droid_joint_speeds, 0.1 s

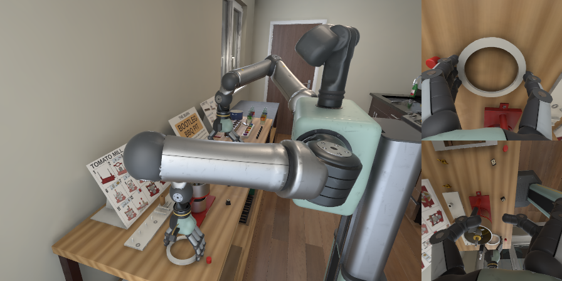R joints 136 49 -124 126 -75 25 -18, 431 -251 255, 0 0 -100, -100 -1 0, 34, tips 0 -27 129, 23 103 129, 0 25 131, -23 102 129. L joints 100 25 -127 111 -57 -2 -8, 454 135 18, 0 1 -100, 100 1 0, 119, tips 0 69 146, 23 -64 147, 0 -69 147, -23 -65 147. Torso joints 811. Base. Camera 154 705 676, 31 -88 -36, -94 -33 1

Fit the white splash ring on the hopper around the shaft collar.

[0.00, 0.00, 0.00, 0.01, 0.00, 0.00, 0.00, 0.73, 0.000, 0.000, 0.000, 0.000, 0.000, 0.000, 0.000, 0.000, 0.000, 0.000, 0.000, 0.000, 0.16, 0.06, 0.08, 0.13, -0.12, 0.11, 0.06, 0.17, 0.000, 0.000, 0.000, 0.000, 0.000, 0.000, 0.000, 0.000, 0.000, 0.000, 0.000, 0.000, 0.000, 0.000, 0.000, 0.00]
